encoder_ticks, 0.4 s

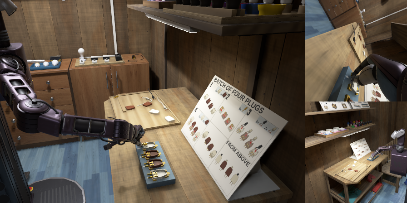R joints 50 73 -64 66 140 -54 -118, 508 -420 42, 48 1 -87, 24 96 14, 0, tips 12 34 104, 14 44 106, 5 37 59, -8 35 53, -18 33 47. Torso joints 621. Base. Camera 282 -1151 587, 33 84 -42, 93 -37 -2
2618,2875,1315,2797,3636,1437,700,0,12,34,104,14,44,106,5,37,59,-8,35,53,-18,33,47,621,0,0,2048

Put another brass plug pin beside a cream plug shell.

2610,2877,1316,2800,3641,1442,694,0,12,38,103,15,39,104,6,37,59,-8,35,52,-17,33,47,621,0,0,2048
